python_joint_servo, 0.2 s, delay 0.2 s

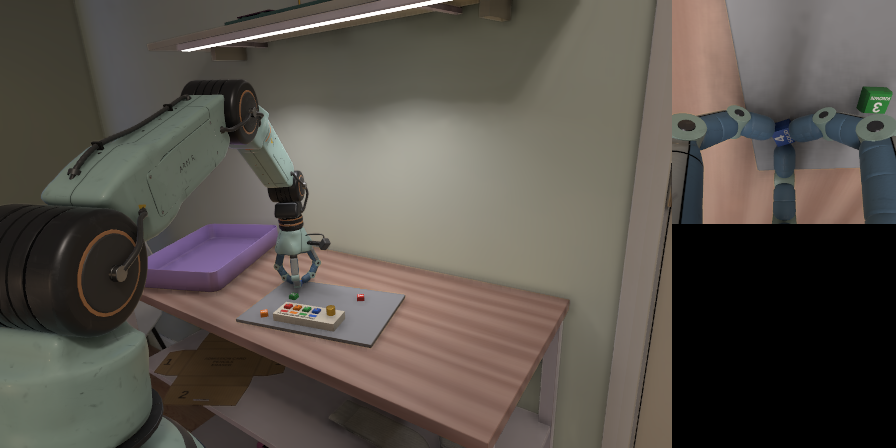R joints -24 58 64 -5 51 -131, 567 263 13, 1 -1 -100, -93 37 -1, 15, tips 0 -17 133, 12 7 133, -14 9 133. Torso joints 269. Base. Camera -174 -452 476, 75 59 -29, 60 -80 -7
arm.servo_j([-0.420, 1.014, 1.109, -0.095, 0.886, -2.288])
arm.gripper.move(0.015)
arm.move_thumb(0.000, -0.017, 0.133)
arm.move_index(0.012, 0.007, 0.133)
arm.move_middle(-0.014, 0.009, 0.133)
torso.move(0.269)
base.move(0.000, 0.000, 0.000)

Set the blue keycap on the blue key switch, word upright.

arm.servo_j([-0.377, 0.848, 1.383, -0.098, 0.775, -2.229])
arm.gripper.move(0.000)
arm.move_thumb(0.000, -0.013, 0.131)
arm.move_index(0.009, 0.005, 0.131)
arm.move_middle(-0.010, 0.006, 0.130)
